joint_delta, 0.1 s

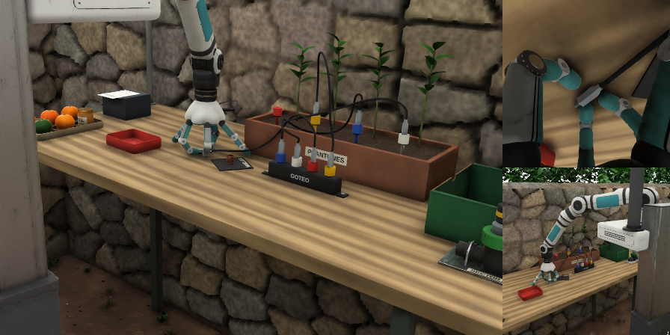R joints -31 89 53 1 38 -173, 596 330 1, -2 0 -100, -92 -39 2, 31, tips 0 -23 132, 112 -36 130, 14 19 133, -14 19 132, -112 -36 130. Torso joints 979. Base. Camera -331 -832 476, 65 69 -33, 73 -68 4

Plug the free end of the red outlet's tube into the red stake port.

R499498503496498505501t500500500i500500500m500500500r500501500l499499498
